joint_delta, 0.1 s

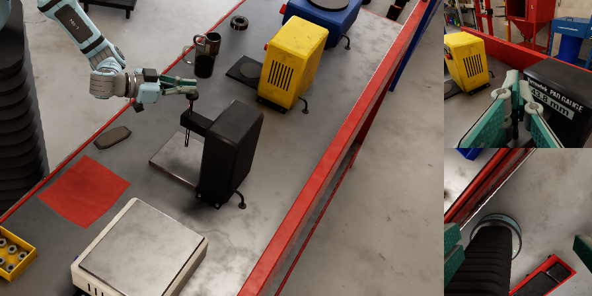R joints 68 0 46 0 -114 0, 552 -212 227, 0 0 -100, 0 -100 0, 120. L joints 14 34 112 -48 -109 61, 330 568 303, -3 98 -19, 100 3 0, 0. Torso joints 504. Camera 1367 249 1259, -63 27 -73, 26 96 13

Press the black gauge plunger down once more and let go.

R500500501501500500500 L511488533475484439501
